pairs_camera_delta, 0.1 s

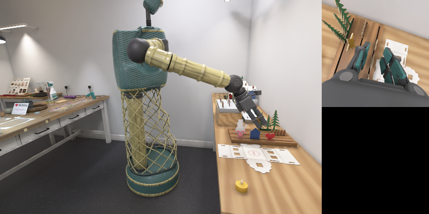R 488 72 834, 60 80 7, -26 28 -92, 38. Base. Camera 434, -5 -96 -27

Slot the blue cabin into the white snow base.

position x=+0 y=+0 z=+1 rotation rx=+0.0 ry=+0.0 rz=+0.0 | base forward=+0 left=+0 turn_left=+0.0
